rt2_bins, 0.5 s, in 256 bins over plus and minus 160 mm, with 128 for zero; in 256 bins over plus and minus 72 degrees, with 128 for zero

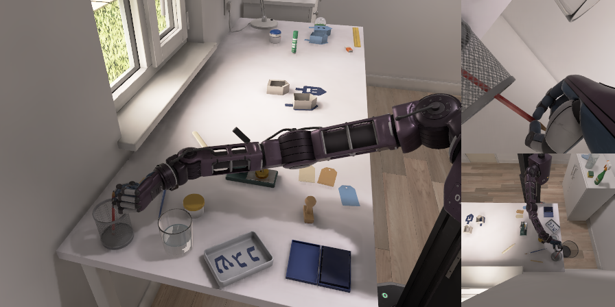R 724 -462 154, 89 -46 5, 46 88 -14, 0, tips 14 28 91, 17 42 91, 6 37 52, -9 36 47, -19 35 42. Camera 788 198 737, -40 -69 -60, -87 50 -1

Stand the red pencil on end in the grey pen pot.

0 128 128 128 128 128 128 237 127 117 131 126 140 134 128 128 128 128 128 128 128 128 128
